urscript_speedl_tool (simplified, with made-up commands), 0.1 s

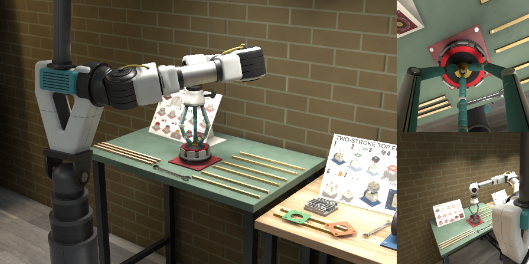R -17 744 2066, 1 100 0, -2 0 -100, 22, tips 0 -17 199, 16 9 199, -15 8 199. Camera 827, 0 32 95, 100 1 0

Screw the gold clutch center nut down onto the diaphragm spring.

speedl(in_tool([-0.006, -0.006, 0.001, -0.09, -0.06, 2.21]), a=5)
rq_move(244)
set_thumb([0.000, 0.000, 0.000])
set_index([0.000, 0.000, 0.000])
set_middle([0.000, 0.000, 0.000])
